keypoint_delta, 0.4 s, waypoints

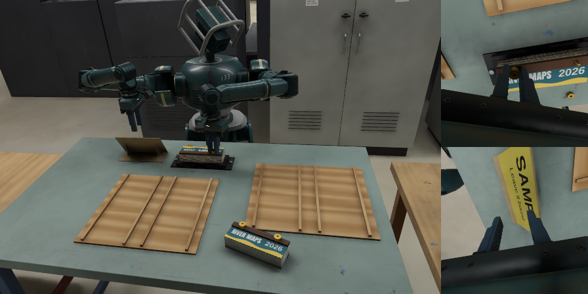R -362 568 1158, 0 100 -1, -19 -1 -98, 42. L -70 624 1036, -1 100 -1, -84 -1 55, 17. Base. Camera 696, -4 51 86, 100 7 0

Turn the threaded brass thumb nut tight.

R501500500 L500500500514500491486500509 B500500500
